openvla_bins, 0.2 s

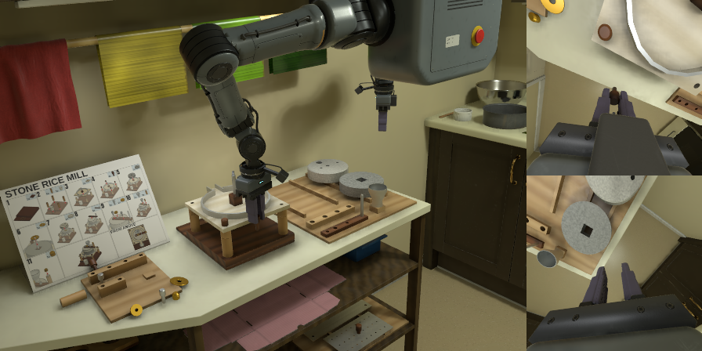R 434 -179 1797, 6 93 37, 22 -37 90, 28. L -19 112 1347, 6 93 37, 63 -33 71, 18. Base. Camera 776, -6 -93 -37

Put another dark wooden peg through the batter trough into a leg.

128 128 128 128 128 128 75 128 128 128 128 128 128 4 117 88 128
